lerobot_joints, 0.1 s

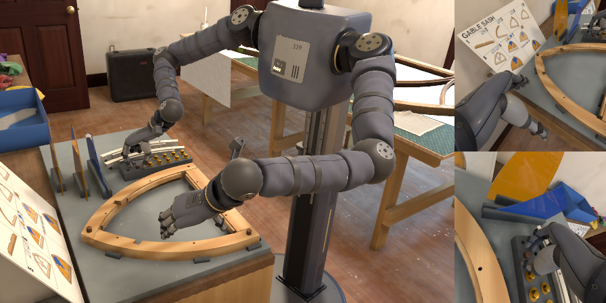R joints 43 55 -76 116 17 -93 112, 464 -301 64, 4 -4 -100, 67 -74 6, 23, tips 14 28 125, 24 66 125, 6 66 126, -10 41 66, -22 39 60. L joints 59 35 -47 65 92 -78 -25, 612 197 194, -31 -22 -93, -66 75 4, 96, tips 15 12 123, 21 -106 124, 4 -106 125, -13 -107 122, -28 -104 102. Torso joints 829. Base. Camera 1056 768 761, -60 -65 -47, -75 66 3
{"right_j1.pos": 43.0, "right_j2.pos": 54.7, "right_j3.pos": -76.0, "right_j4.pos": 116.0, "right_j5.pos": 17.4, "right_j6.pos": -93.4, "right_j7.pos": 112.0, "right_grip.pos": 24, "right_thumb_x.pos": 14.5, "right_thumb_y.pos": 28.2, "right_thumb_z.pos": 124.8, "right_index_x.pos": 23.6, "right_index_y.pos": 65.6, "right_index_z.pos": 125.2, "right_middle_x.pos": 6.4, "right_middle_y.pos": 66.2, "right_middle_z.pos": 125.6, "right_ring_x.pos": -9.6, "right_ring_y.pos": 40.5, "right_ring_z.pos": 66.4, "right_little_x.pos": -21.6, "right_little_y.pos": 38.9, "right_little_z.pos": 59.9, "left_j1.pos": 58.6, "left_j2.pos": 35.4, "left_j3.pos": -46.8, "left_j4.pos": 65.2, "left_j5.pos": 91.6, "left_j6.pos": -77.7, "left_j7.pos": -25.0, "left_grip.pos": 100, "left_thumb_x.pos": 15.1, "left_thumb_y.pos": 12.0, "left_thumb_z.pos": 123.1, "left_index_x.pos": 21.1, "left_index_y.pos": -105.7, "left_index_z.pos": 124.2, "left_middle_x.pos": 4.0, "left_middle_y.pos": -106.2, "left_middle_z.pos": 125.3, "left_ring_x.pos": -12.5, "left_ring_y.pos": -106.9, "left_ring_z.pos": 121.5, "left_little_x.pos": -28.1, "left_little_y.pos": -104.4, "left_little_z.pos": 102.2, "t1.pos": 829.4, "forward.pos": 0.0, "left.pos": 0.0, "turn_left.pos": 0.0}

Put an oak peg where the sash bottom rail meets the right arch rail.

{"right_j1.pos": 42.9, "right_j2.pos": 54.8, "right_j3.pos": -76.1, "right_j4.pos": 115.8, "right_j5.pos": 17.4, "right_j6.pos": -93.3, "right_j7.pos": 112.0, "right_grip.pos": 23, "right_thumb_x.pos": 15.2, "right_thumb_y.pos": 28.2, "right_thumb_z.pos": 124.9, "right_index_x.pos": 23.6, "right_index_y.pos": 66.2, "right_index_z.pos": 125.1, "right_middle_x.pos": 6.4, "right_middle_y.pos": 66.6, "right_middle_z.pos": 125.7, "right_ring_x.pos": -9.7, "right_ring_y.pos": 40.6, "right_ring_z.pos": 66.6, "right_little_x.pos": -21.0, "right_little_y.pos": 38.9, "right_little_z.pos": 59.7, "left_j1.pos": 58.6, "left_j2.pos": 35.3, "left_j3.pos": -46.8, "left_j4.pos": 65.0, "left_j5.pos": 91.6, "left_j6.pos": -77.7, "left_j7.pos": -25.0, "left_grip.pos": 100, "left_thumb_x.pos": 15.1, "left_thumb_y.pos": 12.0, "left_thumb_z.pos": 123.1, "left_index_x.pos": 21.1, "left_index_y.pos": -105.7, "left_index_z.pos": 124.2, "left_middle_x.pos": 4.0, "left_middle_y.pos": -106.2, "left_middle_z.pos": 125.3, "left_ring_x.pos": -12.5, "left_ring_y.pos": -106.9, "left_ring_z.pos": 121.5, "left_little_x.pos": -28.1, "left_little_y.pos": -104.4, "left_little_z.pos": 102.2, "t1.pos": 829.3, "forward.pos": 0.0, "left.pos": 0.0, "turn_left.pos": 0.0}
